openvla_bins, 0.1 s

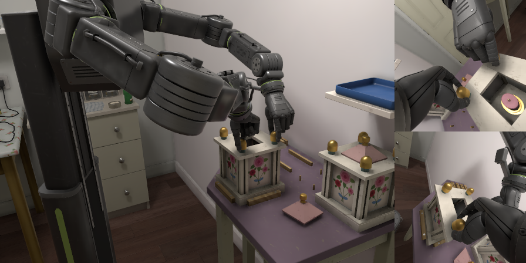R 115 34 913, 6 93 36, 42 -35 84, 15, tips 11 21 104, 14 59 106, 6 37 59, -8 33 54, -18 33 48. L 214 12 950, 7 92 39, -20 -38 91, 13, tips 13 -22 104, 12 -59 105, 5 -36 58, -8 -33 52, -18 -33 47. Base. Camera 555, -6 -93 -37

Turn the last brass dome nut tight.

128 128 128 127 115 124 49 129 128 128 128 128 128 128 128 129 128 128 129 128 128 128 128 128 128 127 116 121 38 128 128 128 128 128 128 128 128 128 128 128 128 128 128 128 128 128 128
